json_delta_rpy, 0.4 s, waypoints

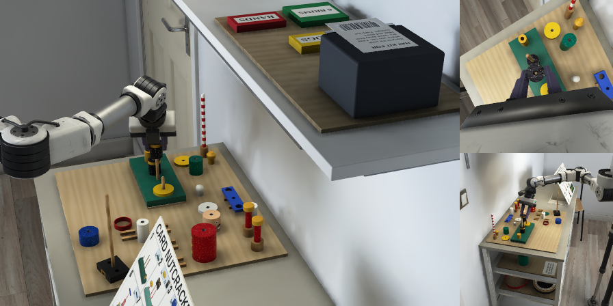R 721 -9 136, 14 48 -87, 96 -28 0, 32. Base. Camera 351 -1685 1044, 28 83 -48, 95 -32 -1

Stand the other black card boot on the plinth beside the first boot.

{"arm": {"position": {"x": 0.1, "y": 0.3, "z": -63.6}, "rotation": {"roll": 0.0, "pitch": 0.0, "yaw": -0.1}, "grip": 0.27}, "base": {"forward": 0.1, "left": 0.0, "turn_left": 0.0}}
